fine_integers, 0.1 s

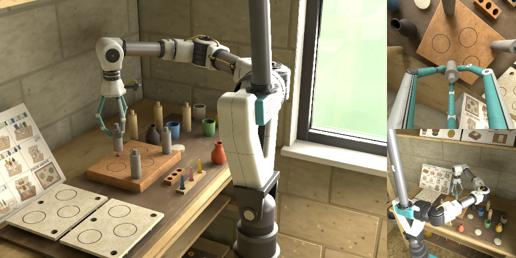R 581 -118 140, 0 0 -100, -5 100 0, 28, tips 0 -21 199, 18 11 199, -17 11 199. Base. Camera -429 1189 887, 43 -80 -41, -88 -47 -2
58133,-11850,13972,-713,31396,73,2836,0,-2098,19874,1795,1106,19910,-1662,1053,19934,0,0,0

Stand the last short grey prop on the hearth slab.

58222,-11940,13693,-709,31396,65,1337,0,-758,19509,7,165,19309,315,-65,19144,2,6,0
